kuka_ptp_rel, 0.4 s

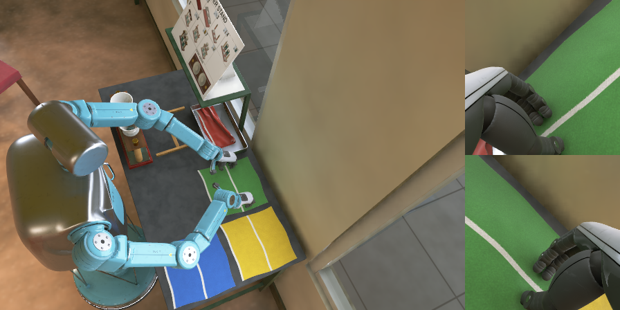R joints 56 16 -64 62 24 -56 50, 620 -128 15, 0 0 -100, 100 0 0, 27, tips 16 26 124, 21 68 125, 4 68 125. L joints 74 7 -101 50 45 -47 68, 629 70 15, -1 0 -100, -100 0 1, 28, tips 16 -25 124, 21 -68 125, 4 -68 125. Torso joints 358. Base. Camera 203 -610 1500, 28 42 -86, 92 -39 10

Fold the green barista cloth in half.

R: PTP_REL {A1 -0.21, A2 0.15, A3 -0.11, A4 0.23, A5 -0.14, A6 0.48, A7 -0.26}
R: GRIP(20.7)
R: SET_thumb({thumb_x -1.8, thumb_y 2.4, thumb_z 1.0})
R: SET_index({index_x 0.0, index_y -5.5, index_z -0.1})
R: SET_middle({middle_x 0.0, middle_y -4.2, middle_z 0.0})
L: PTP_REL {A1 0.05, A2 0.03, A3 0.14, A4 -0.15, A5 0.52, A6 0.06, A7 -0.52}
L: GRIP(18.8)
L: SET_thumb({thumb_x 0.2, thumb_y -4.9, thumb_z 0.0})
L: SET_index({index_x 0.3, index_y 5.6, index_z 0.2})
L: SET_middle({middle_x 0.5, middle_y 5.6, middle_z 0.1})
